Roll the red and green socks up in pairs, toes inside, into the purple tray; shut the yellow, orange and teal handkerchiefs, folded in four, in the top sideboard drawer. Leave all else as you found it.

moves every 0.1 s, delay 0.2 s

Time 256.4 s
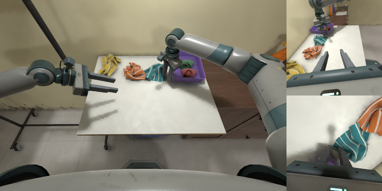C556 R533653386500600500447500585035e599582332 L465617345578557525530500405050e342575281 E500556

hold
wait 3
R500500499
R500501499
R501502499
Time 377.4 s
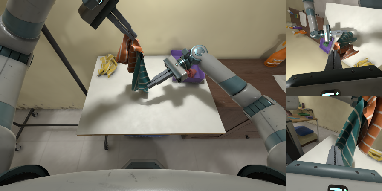C556 R502620346415538462459500591002e613610307 L488567362551582527428557462002e391566334 E500556

R486500497 L487499497 B502490498
R484499496500499500500 L484499496 B502489498
R482499497 L481500496 B502487498
R480499497 L479499495 B502486497
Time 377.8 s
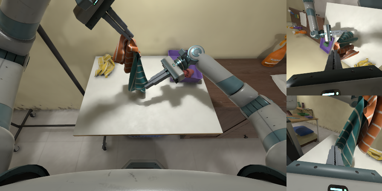C556 R497621346415537462459500591002e610611309 L484567361551582527428558461002e387567332 E500556

R480499496 L479499495 B502485497
R479499496 L479499495500499501500 B502485497
R478498496501499500500 L478499496 B502485497
R477499496 L477499496500499500500 B502485497
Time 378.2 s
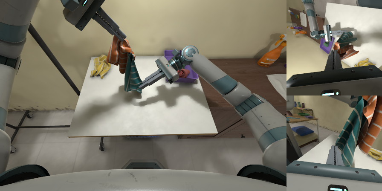C556 R491621345416538461458500591002e606613311 L477567360551582527428558461002e381567328 E500556

R478499496 L477499495 B502485497
R479499495 L478499495 B502485497
R481499496 L480499495500499500500 B502486497
R482499496500499500500e486500507 L482499496 B502487498
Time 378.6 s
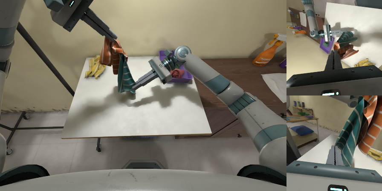C556 R483621344416538461457500590002e601614314 L469567359550582528429558460002e374568323 E500556

R484499497e487499507 L484499496 B502489498
R485499497e489499506 L486499497 B502491498
R488499497 L488499497 B501493498
R491499497 L490499497 B500494499
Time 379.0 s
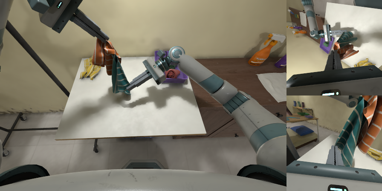C556 R476621343417538460457500590002e596614316 L463567358550582528429558460002e369568320 E500556

R494499497 L494499497 B500496500
R497499498
hold
hold
